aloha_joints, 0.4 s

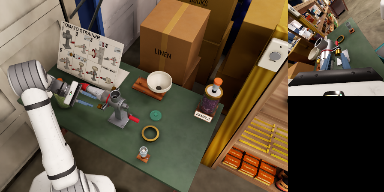R joints -28 36 111 -50 85 10, 488 33 177, -7 -90 -43, -77 33 -55, 30. Torso joints 489. Camera -137 -260 1111, 59 4 -81, 9 -100 2
[-0.483, 0.626, 1.929, -0.872, 1.475, 0.171, 0.27, 0.489]

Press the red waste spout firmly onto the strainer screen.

[-0.366, 0.689, 1.592, -0.734, 1.658, -0.451, 0.27, 0.489]
